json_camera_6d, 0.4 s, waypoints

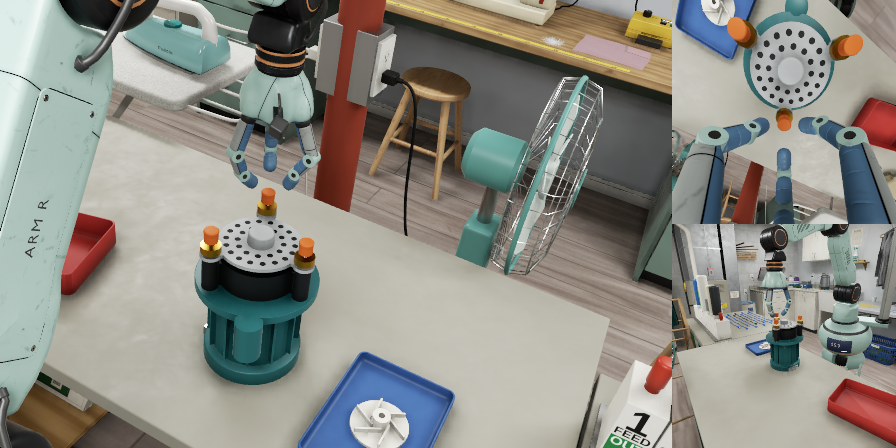R -87 -68 892, -13 80 58, -90 -34 27, 39, tips 0 -28 146, 24 14 147, -24 14 147. Base. Camera 733, 13 -81 -58
{"arm": {"position": [-0.087, -0.068, 0.892], "rotation": [-0.419, 0.487, -0.767, -0.899, -0.341, 0.274], "gripper": 0.039, "thumb": [0.000, -0.028, 0.146], "index": [0.024, 0.014, 0.147], "middle": [-0.024, 0.014, 0.147]}, "base": [0.000, 0.000, 0.000]}

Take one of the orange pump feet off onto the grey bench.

{"arm": {"position": [-0.091, -0.049, 0.905], "rotation": [-0.419, 0.486, -0.767, -0.899, -0.342, 0.275], "gripper": 0.015, "thumb": [0.000, -0.019, 0.145], "index": [0.014, 0.009, 0.144], "middle": [-0.014, 0.008, 0.144]}, "base": [0.000, 0.000, 0.000]}
